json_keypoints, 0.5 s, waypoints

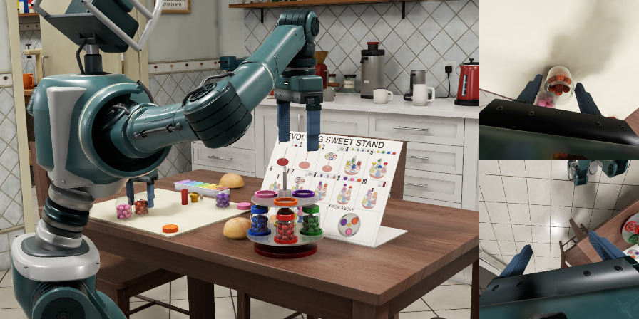R 339 -362 370, -1 0 -100, 0 100 0, 110. L 250 569 48, 1 0 -100, 64 -77 0, 64. Base. Camera -233 -1522 575, 36 92 -18, 93 -37 -2
{"right": {"points": [339.8, -362.5, 490.2, 338.8, -427.1, 370.0, 338.7, -297.1, 370.5]}, "left": {"points": [249.0, 569.2, 168.2, 277.2, 537.1, 48.4, 223.1, 601.7, 48.0]}, "base": [0.0, 0.0, 0.000]}

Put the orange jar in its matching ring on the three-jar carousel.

{"right": {"points": [339.0, -361.8, 490.6, 338.7, -426.7, 370.6, 338.8, -296.7, 370.7]}, "left": {"points": [248.9, 569.2, 168.6, 269.1, 546.7, 48.8, 231.1, 592.2, 48.5]}, "base": [0.1, -0.1, 0.000]}
